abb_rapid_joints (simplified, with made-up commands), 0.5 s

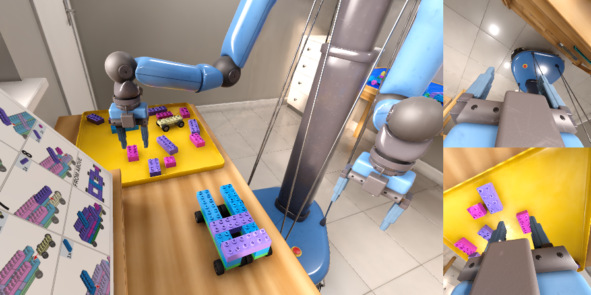R joints 12 17 87 0 -104 -68, 530 -309 72, 0 1 -100, 83 -56 0, 52. L joints 12 -20 132 0 -111 -12, 296 261 94, 0 0 -100, 0 -100 0, 94. Torso joints 664. Base. Camera 773 262 472, -61 -55 -57, -70 71 7
T_ROB_R: MoveAbsJ [11.9,17.2,87.2,0.4,-104.3,-67.6], v10, fine, tool0;
T_ROB_R: g_MoveTo 51.7;
T_ROB_L: MoveAbsJ [11.9,-20.0,131.6,-0.1,-111.5,-11.8], v10, fine, tool0;
T_ROB_L: g_MoveTo 94.0;
Set_torso [664.1];
Set_base [0.0,0.0,0.0];

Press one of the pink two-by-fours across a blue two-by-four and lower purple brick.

T_ROB_R: MoveAbsJ [15.9,18.4,83.4,0.2,-101.7,-81.6], v80, fine, tool0;
Set_base [0.1,0.1,0.0];
